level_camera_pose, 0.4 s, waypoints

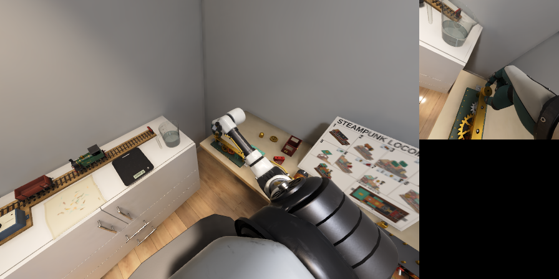R 43 606 579, -1 100 0, -56 -1 83, 8, tips 9 32 124, 20 65 125, 6 45 69, -10 42 61, -21 40 55. Base. Head -34 48. Camera 676, 0 75 67, 100 0 0
R511651395499600500444499583008t500500500i500500500m500500500r500500500l500500500 B500500500 E500500

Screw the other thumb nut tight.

R511651395499600500444499583009t507497500i495503500m500500499
